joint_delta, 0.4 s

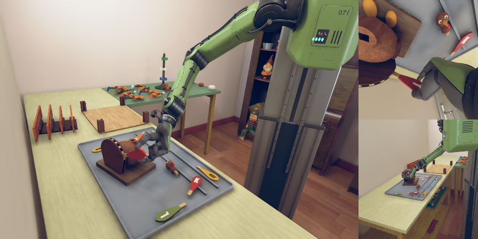R joints -34 53 95 -4 -96, 409 -472 142, 96 -29 -1, 12 42 -90, 17, tips 15 26 125, 14 69 125, 6 46 63, -10 43 56. Torso joints 829. Base. Camera 901 -165 495, -87 -32 -37, -37 93 6

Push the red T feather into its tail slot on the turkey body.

R505496486485491485t502526491i504474491m500500499r500499501 B500500500
